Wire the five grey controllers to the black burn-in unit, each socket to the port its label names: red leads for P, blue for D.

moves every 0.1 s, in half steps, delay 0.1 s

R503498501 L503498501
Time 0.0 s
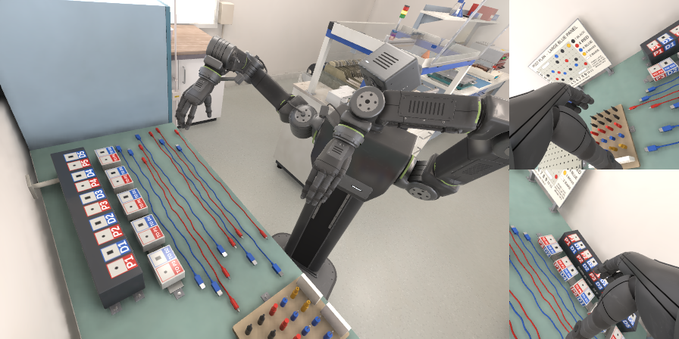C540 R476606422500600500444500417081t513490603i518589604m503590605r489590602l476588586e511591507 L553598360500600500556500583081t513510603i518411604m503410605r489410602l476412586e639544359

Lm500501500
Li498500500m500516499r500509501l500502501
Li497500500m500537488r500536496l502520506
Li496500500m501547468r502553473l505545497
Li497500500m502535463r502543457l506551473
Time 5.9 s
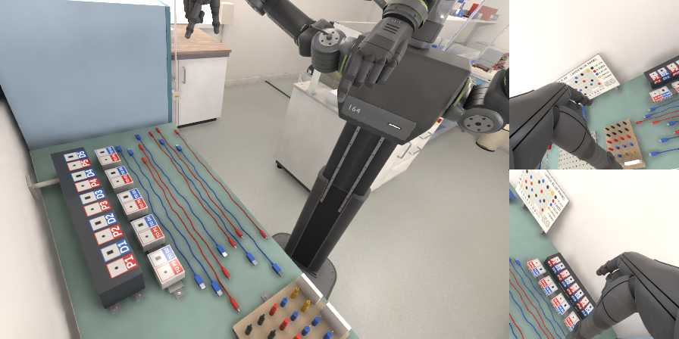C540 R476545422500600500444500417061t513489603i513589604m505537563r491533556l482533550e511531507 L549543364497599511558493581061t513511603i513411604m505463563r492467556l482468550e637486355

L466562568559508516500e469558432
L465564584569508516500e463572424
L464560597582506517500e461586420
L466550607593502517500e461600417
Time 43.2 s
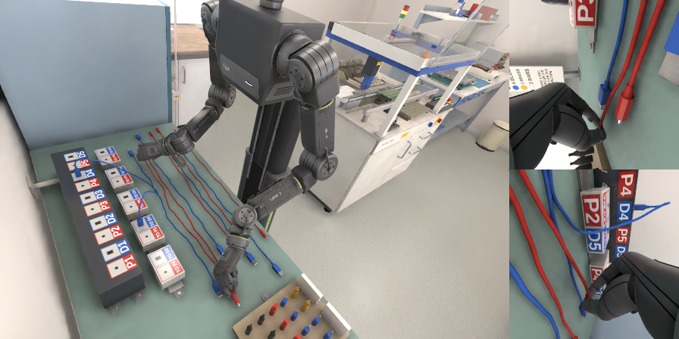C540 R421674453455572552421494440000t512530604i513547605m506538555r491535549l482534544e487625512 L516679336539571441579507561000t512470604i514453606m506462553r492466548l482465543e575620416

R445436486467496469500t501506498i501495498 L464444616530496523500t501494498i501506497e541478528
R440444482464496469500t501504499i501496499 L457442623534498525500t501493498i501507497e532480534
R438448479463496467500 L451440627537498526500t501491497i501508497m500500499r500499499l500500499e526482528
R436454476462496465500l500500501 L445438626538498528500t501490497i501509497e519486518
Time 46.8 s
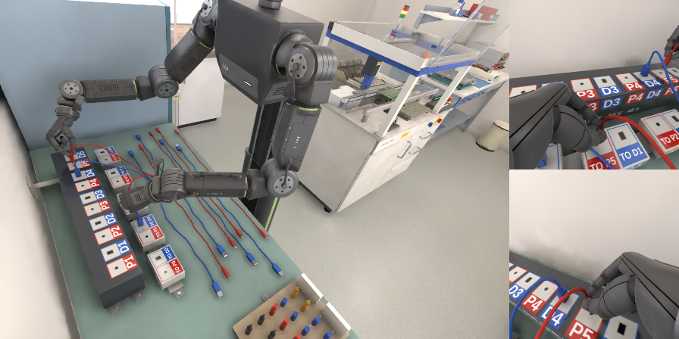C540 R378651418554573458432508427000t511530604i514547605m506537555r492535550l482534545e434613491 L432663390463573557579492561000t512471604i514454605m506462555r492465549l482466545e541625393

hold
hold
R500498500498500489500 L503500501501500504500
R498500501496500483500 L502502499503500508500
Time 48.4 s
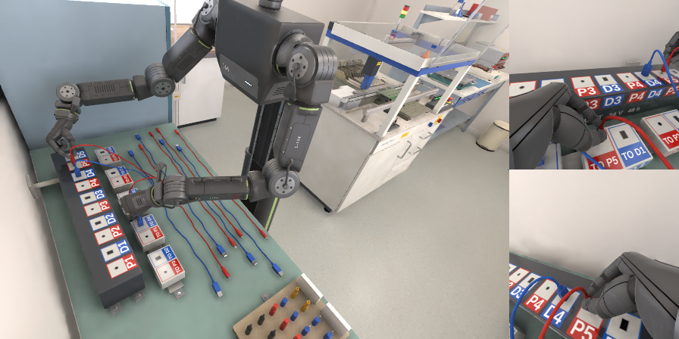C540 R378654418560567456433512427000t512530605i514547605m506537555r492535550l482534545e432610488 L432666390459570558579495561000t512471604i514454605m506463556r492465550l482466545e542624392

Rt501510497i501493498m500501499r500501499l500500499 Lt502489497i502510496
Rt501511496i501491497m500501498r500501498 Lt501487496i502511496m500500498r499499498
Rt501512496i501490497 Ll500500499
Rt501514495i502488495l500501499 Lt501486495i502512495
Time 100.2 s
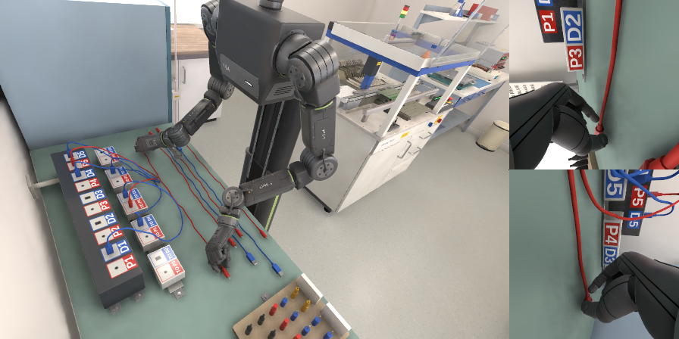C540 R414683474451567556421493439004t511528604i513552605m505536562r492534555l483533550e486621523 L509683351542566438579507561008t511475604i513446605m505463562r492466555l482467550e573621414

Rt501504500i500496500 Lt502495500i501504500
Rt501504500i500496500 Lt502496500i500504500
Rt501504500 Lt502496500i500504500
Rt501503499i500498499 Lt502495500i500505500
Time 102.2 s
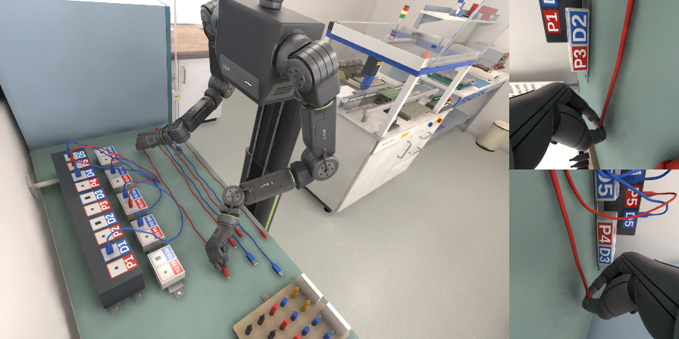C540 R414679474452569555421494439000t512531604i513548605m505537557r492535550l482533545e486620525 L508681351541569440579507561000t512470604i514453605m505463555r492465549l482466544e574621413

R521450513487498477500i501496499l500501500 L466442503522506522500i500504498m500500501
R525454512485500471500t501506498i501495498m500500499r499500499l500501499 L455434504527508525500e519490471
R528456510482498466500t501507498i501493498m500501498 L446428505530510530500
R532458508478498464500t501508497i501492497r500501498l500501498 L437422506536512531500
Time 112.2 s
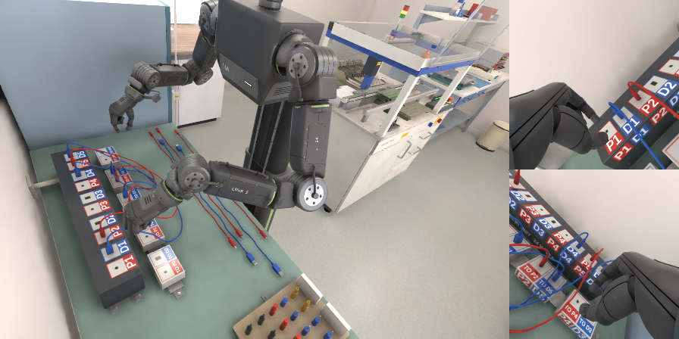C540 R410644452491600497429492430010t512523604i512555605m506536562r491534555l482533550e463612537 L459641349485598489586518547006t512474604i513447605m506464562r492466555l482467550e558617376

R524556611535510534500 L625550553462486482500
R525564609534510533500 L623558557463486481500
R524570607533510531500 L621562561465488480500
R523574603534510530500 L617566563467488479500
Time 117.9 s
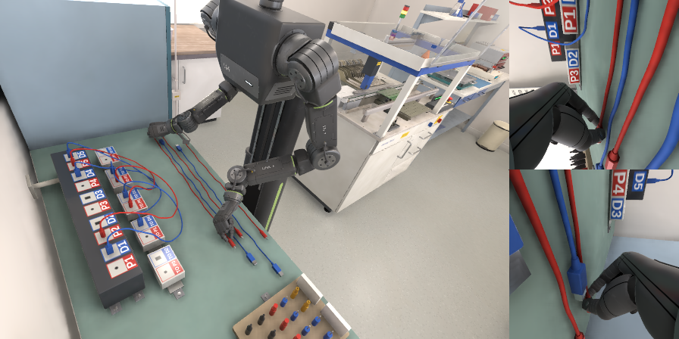C540 R417683500451567556421493439000t511530604i514546606m506536555r492534550l482534545e502613532 L511683377542567438579507561000t511469604i513453606m506463554r492467549l482466544e578618424

R502486499498500497500m500501498r500501498l500501498 L498482501502500503500
R502476496497502495500t502509497i502490496 L492466503507500510500
R506468494496504491500t501506499i501494498r500501499 L486452507509498518500t502493498i502509497m500499499r500499499l500499499
R508466490497506488500t501505498i501495498m500500501r500501500l500500501 L478444510512498525500t501496499i501506498m499500500
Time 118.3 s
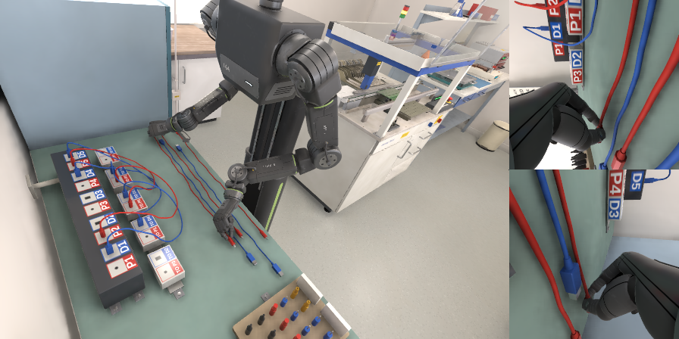C540 R417681500452568556421494439000t512530604i514546605m506537553r492535548l482534543e503612533 L511680378540569440579508561000t511469604i513453605m506462553r492466548l482465544e579618424

R508466487496508483500m500500502r500500501 L470438513513496534500m500500501r500499501l500501501
R509466484494510480500t501506498r500500502 L462434516515496540500m500501502
R509464482492510477500m500500502l501500501 L455430518516498545500m500501502r500500502
R510462479488510475500 L445428522520500547500t501493498i501507498e514492500
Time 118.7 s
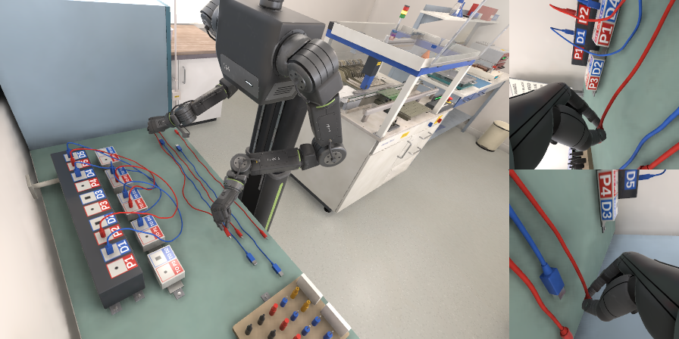C540 R419676498461573556418500443000t511529604i514546605m506537555r492535549l482534544e503611535 L506671380528580446575517564000t511470604i514453605m506463554r492465548l482466544e582615426

R509458474483510475500 L436424524521502546500t501494498i501506498
R510456472478508474500 L427424525526504545500t501493498i501507498
R508454468475508473500 L417424524529506543500t501494498i501506498
R505452468472506473500 L410426524531508542500t501493498i501507498e474518486
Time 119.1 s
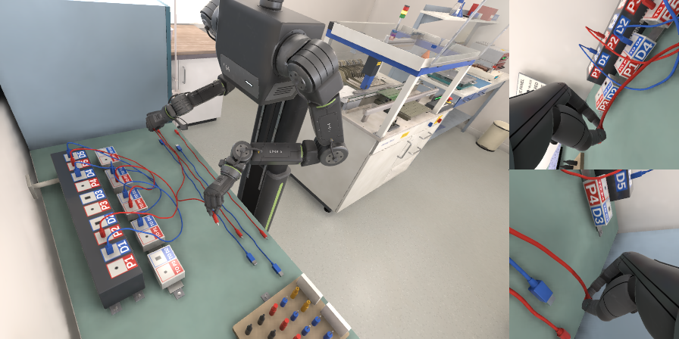C540 R421670494475583550415506447000t511529604i514546605m506537556r492535550l482534545e501611537 L495660384506590456570527566000t511470604i513453606m505463555r492465549l482466544e583615426

R500450464471506474500 L404428526532510541500t501495499i501506498e465526466
R496450462469506475500 L399432525531512539500t501493498i501507497e455530451
R494450458466506475500 L393434524533514538500t501492498i501508497r499500499e443534454
R489450455463506474500 L387438523535514537500t502490497i502509497m500499499e432534445
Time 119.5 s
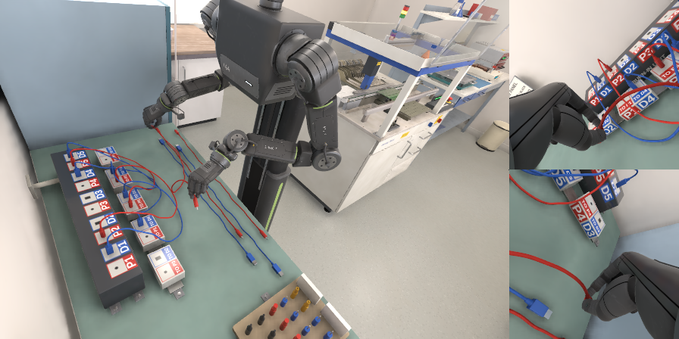C540 R421662488490593535414510449000t511529604i514546605m506537556r492535550l482534545e495610540 L477648389481595474567531567000t511470604i514454605m505463555r492465549l482466544e576619420

R485450452461504474500 L380444523535514537500t502489497i502510497m500499498r500499498l500499499e420534438
R480450448461504474500 L375448522536516536500t502488496i502511496e410532435
R473452446459504475500 L369454520535516534500i502512495e403526423
R467454440458504473500 L364462517537518533500m500500499e397520425
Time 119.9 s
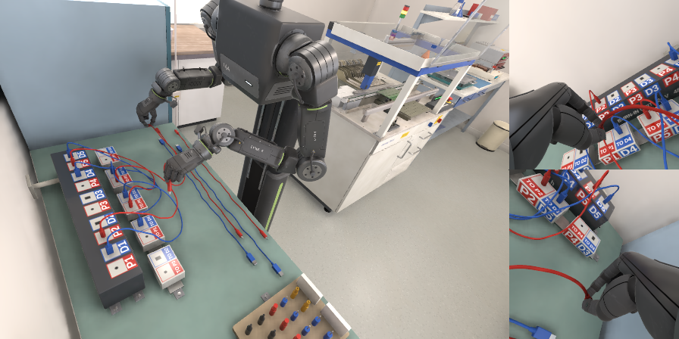C540 R419654479505599515415512449000t511529604i514546605m506537556r492535550l482534545e488612539 L457639393462592494566532568000t511469604i515454606m505462554r492464548l481465543e563625411

R461460435458502473500e417508498 L362470513537518530500e392512414
R454466432455502472500e399496508 L360478510538518528500e388502409
R448474429455500472500e391486510 L357486507538516525500e385492411
R439482428455500472500t502507498i501493498e401494492 L358496504539516519500e383480415
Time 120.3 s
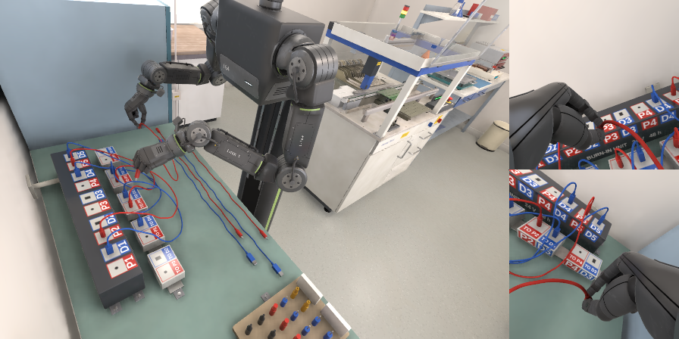C540 R414649470518598495416512448000t511529604i514546605m506537556r492535550l482534545e478613539 L437635396450586513567529568000t510469604i516454605m505462553r492464548l481465543e550626401

R435492425455500472500t502509497i501492497m500500499r500500499 L360508500539516515500t504488496i500511496e384472424
R431504426455500472500t502510497i501491497m500500498r500500498l500500499 L367520495539516505500e382464435
R431516426454498475500t502511497i502490496 L376530492540516495500
R434528431456498477500t502512496i502489495m500500498r500501498l500501499 L390536490538516484500
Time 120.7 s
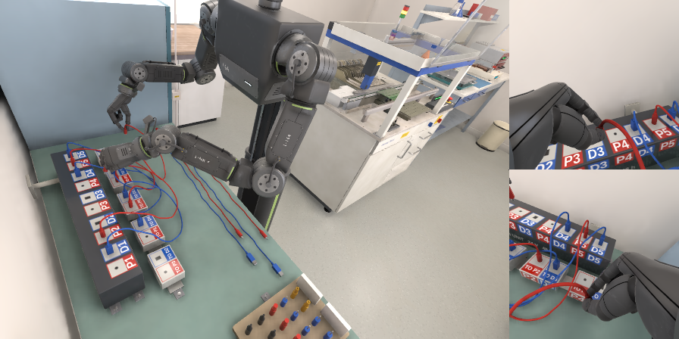C540 R403649456534589470418512444000t512530604i514546605m506537554r492535548l482534544e461614533 L413637397448577537573518566000t511469604i514454606m505462553r492464547l481465543e527621387

R439538438459498479500l500501499 L406542489533514478500
R445550447464498483500i501489496 L422548488528512477500
R455560455472498487500 L439556488524508479500
R468562466480498492500 L457556490519506485500
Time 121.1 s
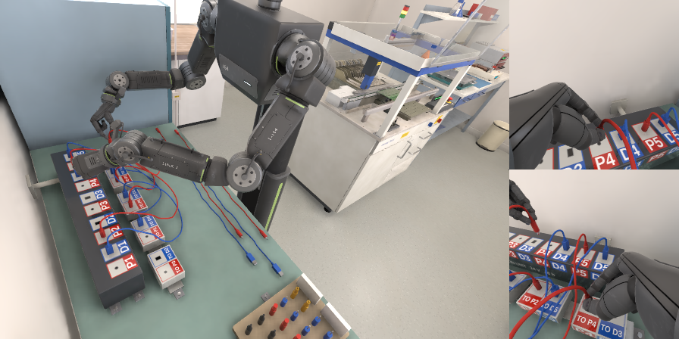C540 R393655446544577454421510440000t511530604i514546605m506537553r492536547l482535543e454617523 L399645396460574553578498562000t511469604i514454606m505462553r492464547l481465543e511613383

R480558477487500495500 L474552491t505488496l500500499
R492544488 L488538493
L498522497
Lt504490496i501510496
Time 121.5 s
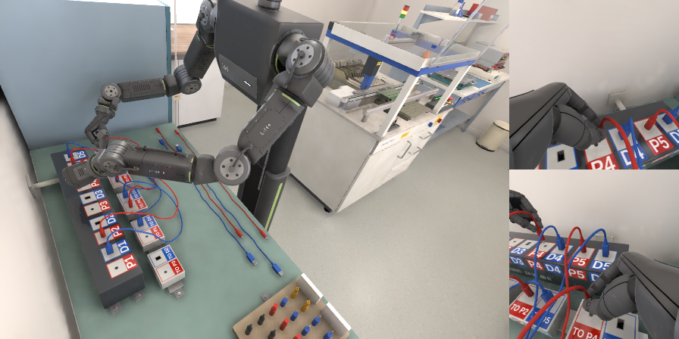C540 R391662443547573449421508439000t511530604i514546605m506537553r492536547l482535543e452618518 L395651395463573558579492561000t512469604i514454606m505462553r492464547l481465543e506611383

Rt502508498i501492497 Lt503494498i500506498
Rt502504499i501495498r499500501 Lt502495498i500505498m500500501r500500501l501500501
R502500499m500500501r500499501l500499501 Lm500501502l501501502
Rt502506499m500500502r500499502l500499502 Lm500501503r500501502
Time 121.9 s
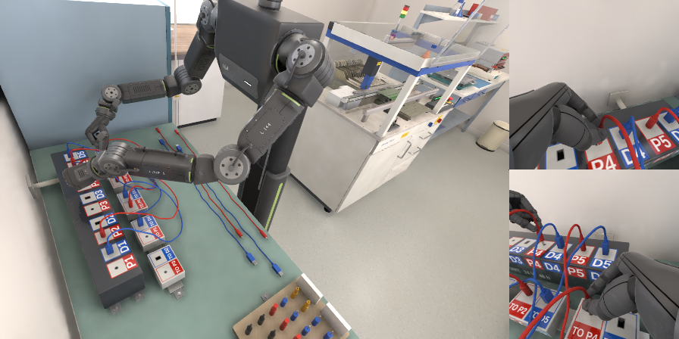C540 R391663443546573449421508439000t511529604i514546605m506537553r491536547l482535543e452618517 L395652395463573558579492561000t513470604i513453606m505462553r492464548l482465543e506611384

hold
hold
hold
R504496499 L506496501
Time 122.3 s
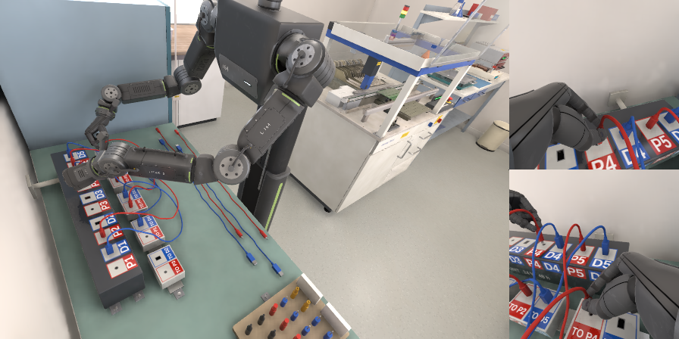C540 R391663443546573449421508439000t512530605i514546605m506537555r492535549l482534545e452618517 L395652395463573558579492561000t513470604i513453606m505463556r492465549l482466544e506611384

hold
hold
L506498501
Lt500494499l500500501
hold
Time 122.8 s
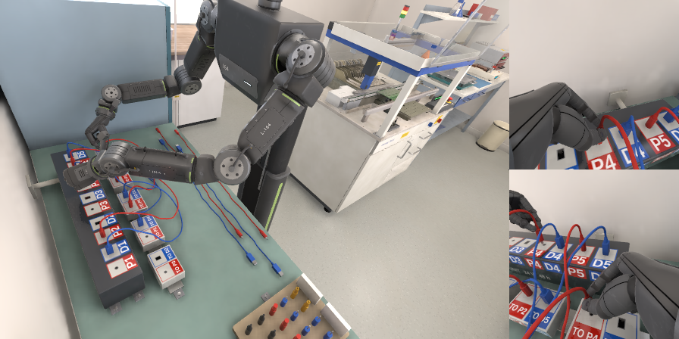C540 R391663443546573449421508439000t512530605i514546605m506537555r492535549l482534545e452618517 L396652396463573558579492561000t513470604i513453606m505463556r492465549l482466544e506611384

hold
hold
hold
R503500501502500496500 L502498496
R503502501503500493500 L502498496499500503500
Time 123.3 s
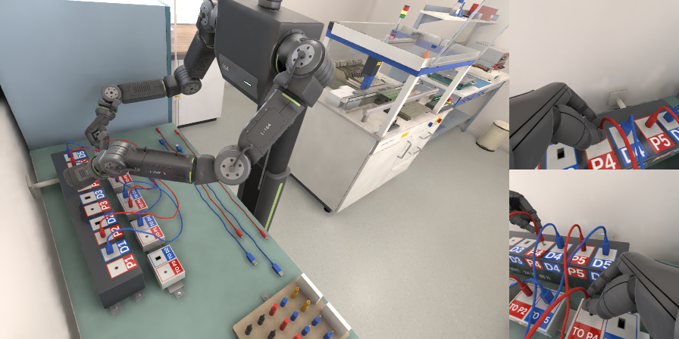C540 R391663443546573449421508439000t512530605i514546605m506537555r492535549l482534545e452618517 L396652396463573558579492561000t512470605i513453606m505463556r492465550l482466545e506611384

R501504502
R503506501
R503508501 L502500499
R503508501 L502502499
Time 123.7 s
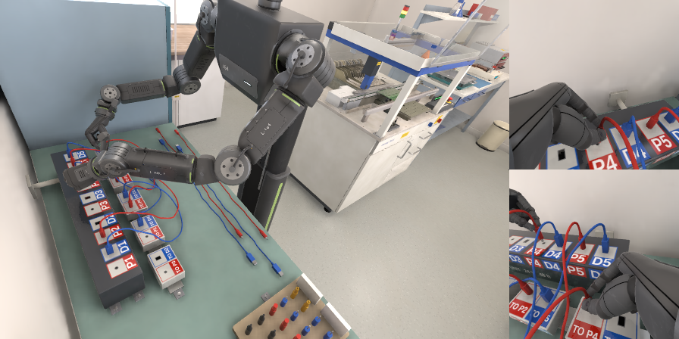C540 R391664443549572450421511439000t512530605i514546605m506537555r492535549l482534545e451618517 L396652395462573557579493561000t512470605i513453606m505463556r492465550l482466545e506611384

R503510501 L502504499
R503510501 L503506501
L504510499
Rt501507498m500500501r500500501 L504512499
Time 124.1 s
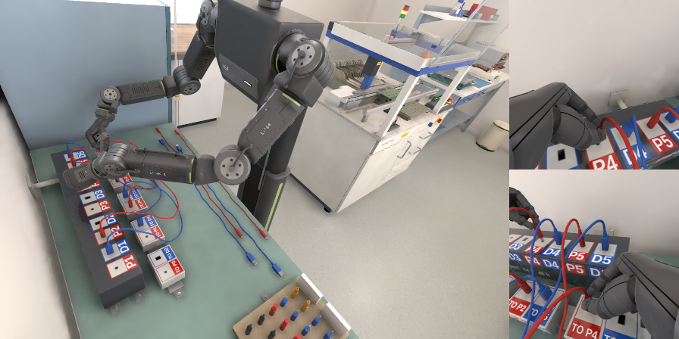C540 R391666444548572450421511439000t512529605i514546605m506537555r492535549l482534545e451618516 L396653395462573557579493561000t512470605i513453606m505463556r492465550l482466545e506611384

Rt500508497
Rt500509496i501493498m500500499r500500499l501500499 Lt501493498
Rt500510496i501492497 Lt500492497i501506498
Rt501511496i501490497m500500498r500501498l500501498 Lt500490497i501508498m500499499r500500499l500500499
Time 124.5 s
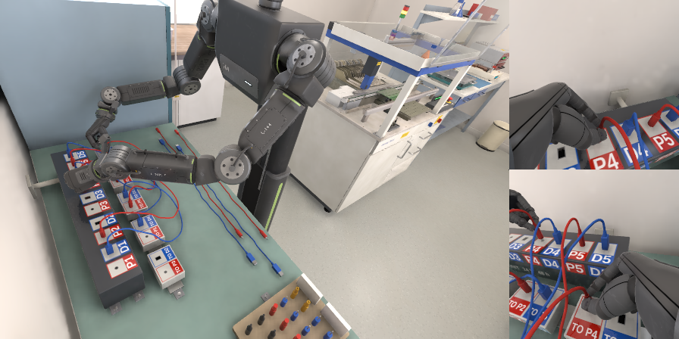C540 R391666444548572450421511440000t512530604i514546605m506537556r492535550l482534545e451618516 L396654395462573557579493561000t512470605i514454605m505463556r492465550l482466545e506611384

Rt501512496i501489496 Lt501490496i502509497m500499498r500499498l500499498
Rm500500499r500501499 Lt501489496i502510496
R504504499t502514495i502489495 Lt501486495i502513495m500500498
Rt502515495i502488495 Lt501485494i502513494
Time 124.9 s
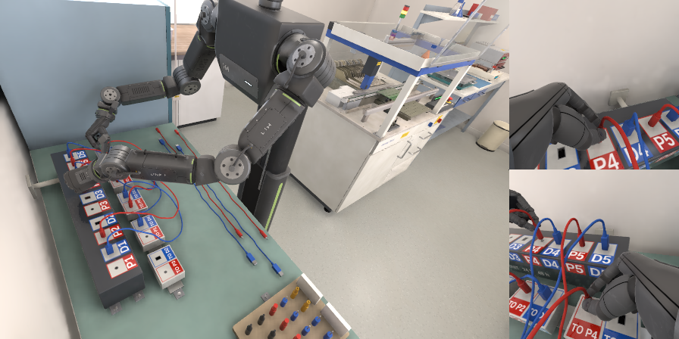C540 R391666443548572450421511440000t512530604i514545605m506537554r492536548l482535543e451618516 L396654395462573557579493561000t512470604i514454605m505462554r492464548l482465543e506611384

Rt502516494m500500499 L501502502r499500499
R503506498t502515494 L501506502
R503510498 L501510502t501486495i501514495
R504514499r499500499 L503512501i501514494
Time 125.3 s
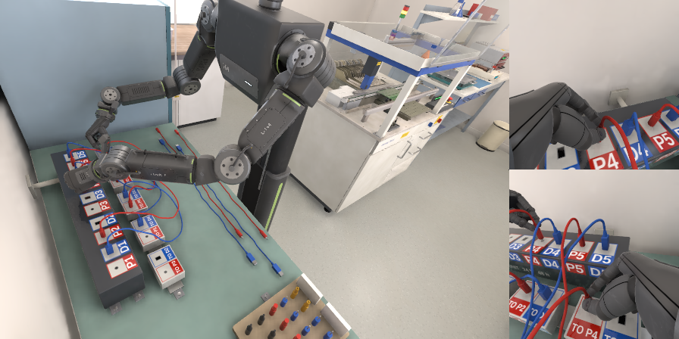C540 R391666443548572450421511440000t512530604i514545605m506537553r492536548l482535543e451618516 L396654395462573557579493561000t512469604i515454605m505462553r491464547l482465543e506611384

R504516499 L503516501
R504518502 L503518501
R504518502 L503520501
R503522501 L501522502
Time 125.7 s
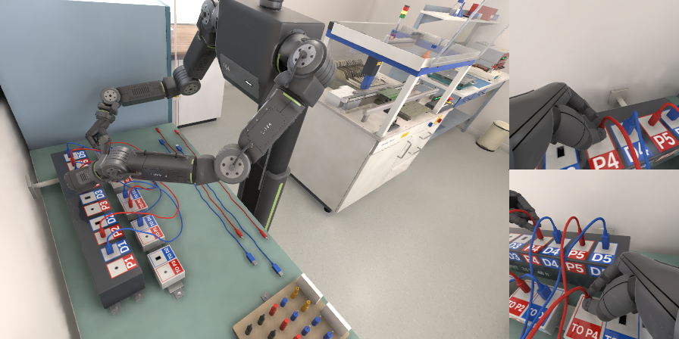C540 R391666443548572450421510440000t512530604i514545605m506537553r491536547l481535543e451618515 L396655395462572558579493561000t513469604i515454605m505462553r491464547l482465543e505611384

R504522499 L501524502
R504522499
Lt501486495i501515494
Rt502515495i503486494 L501516502
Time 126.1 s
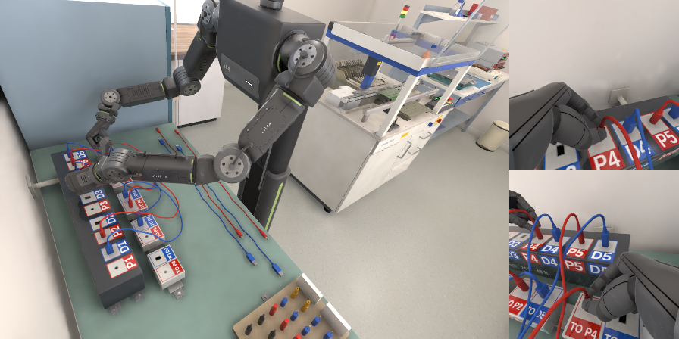C540 R391668443548572449421510440000t512530604i514545605m506537553r491536547l481535543e451619514 L396656395462572558579494561000t513469604i515454605m505462553r491464547l482465543e505611385

hold
hold
L502516503
hold
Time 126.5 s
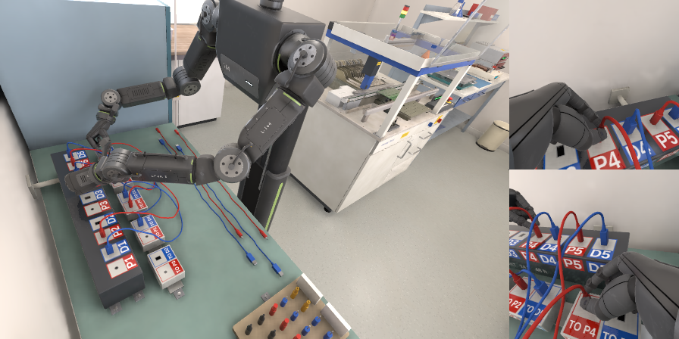C540 R391668444548572450421511440000t516530604i521545605m506537553r491536547l481535543e451619514 L396656395461572557579494561000t513470604i514455605m505462553r491464547l482465543e505611385

hold
R503504498t498511497 L502510503t501489497i501511496
R500500500t499504499i497496498 L501504502t500496499i500504499
R500498500t500499500i500501500 L501502502t500501500i500499500
